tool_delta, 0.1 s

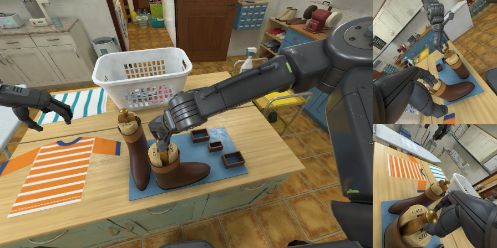R -80 394 281, 0 100 0, -78 0 63, 18, tips 15 18 105, 12 60 106, 5 37 59, -8 35 53, -18 34 47. L -353 297 268, 0 100 -1, -89 0 -47, 52, tips 13 -7 105, 20 -72 105, 6 -72 105, -8 -34 55, -18 -33 50. Base. Head -6 48. Camera 716, 0 74 67, 100 0 0

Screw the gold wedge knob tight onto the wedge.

R500500500500500500504t493498500i506502500m500500500r500500500l500500499 L500500500500500500501t500500500i500500500m500500500r500500500l500500500 B500500500 E500500
